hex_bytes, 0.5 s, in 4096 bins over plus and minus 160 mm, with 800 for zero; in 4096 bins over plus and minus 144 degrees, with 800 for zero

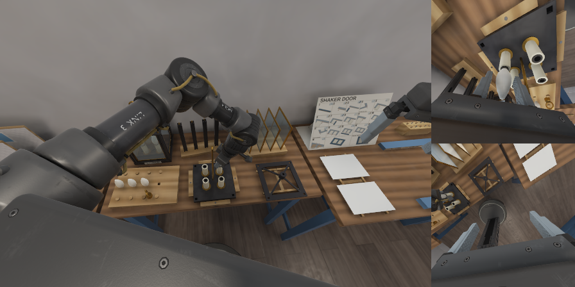R 392 268 215, 0 100 0, 97 0 -25, 110. L 21 641 395, -28 94 18, -55 0 -84, 45. Base. Head 14 52. Camera 775, 0 79 62, 100 0 0

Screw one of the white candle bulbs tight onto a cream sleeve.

8008008008008008000007FC7F6804757803618966800800800800800
